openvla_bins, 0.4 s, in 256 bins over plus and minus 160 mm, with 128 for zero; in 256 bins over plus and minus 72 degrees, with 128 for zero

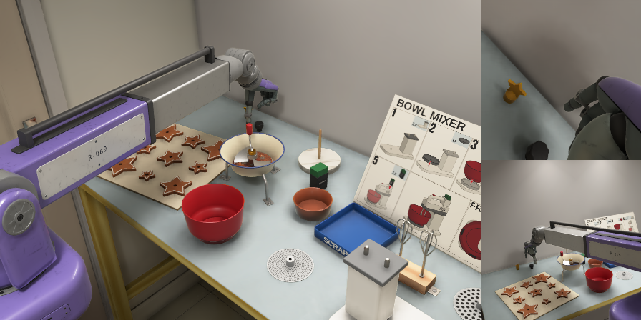R 54 -143 1577, 5 83 55, 55 -48 68, 63, tips 15 -7 123, 17 102 119, 6 39 92, -9 32 78, -19 33 70. Base. Camera 1683, -5 -83 -56

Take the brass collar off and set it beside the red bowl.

128 125 126 129 129 128 168 128 130 128 128 126 128 128 128 127 128 128 128 128 128 128 128 128 128
